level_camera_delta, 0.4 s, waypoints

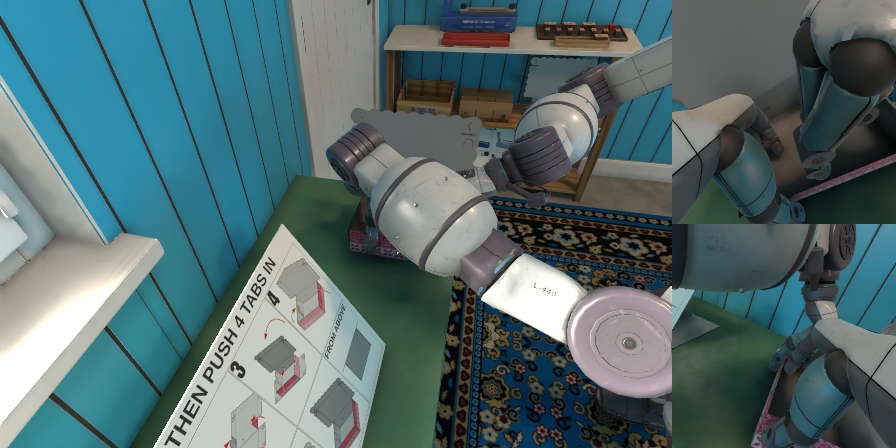R 129 581 588, -38 92 -11, -90 -35 26, 54, tips 21 5 153, 22 104 155, 9 55 93. L 39 623 643, -6 97 -22, -21 -22 -95, 49, tips 19 -5 152, 22 -94 153, 9 -54 90. Base. Camera 1391, -5 68 74, 100 8 0

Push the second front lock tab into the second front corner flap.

R492504512500500501487t499518500i500500500m500500500 L502521498497500500485t503491501i500494502m500500500 B500500500
